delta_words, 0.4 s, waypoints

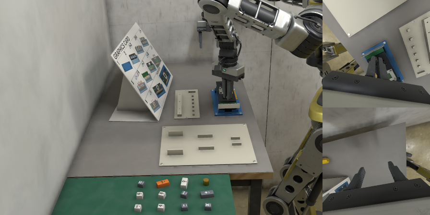R 184 601 1760, 0 100 0, 100 0 -4, 67. L 203 646 1316, 0 100 0, -71 0 70, 7. Base. Camera 722, -3 46 89, 100 7 0

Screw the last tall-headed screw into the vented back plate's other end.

R tipaway 0 L right 1 down 5 near 1 tipaway 0 close 7 B500500500
